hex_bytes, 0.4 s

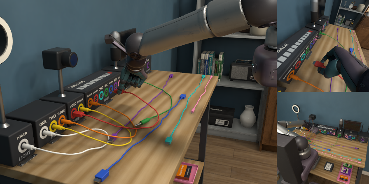R -57 314 961, -42 89 17, 37 0 93, 7, tips 16 31 124, 16 60 125, 7 45 63, -10 43 56, -22 42 51. Base. Camera 1196, 0 32 95, 100 0 0

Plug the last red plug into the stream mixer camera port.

90C7739B97FE7F67F5FFF80D8707BA81B78F7B8800800800800800800800800800800800800
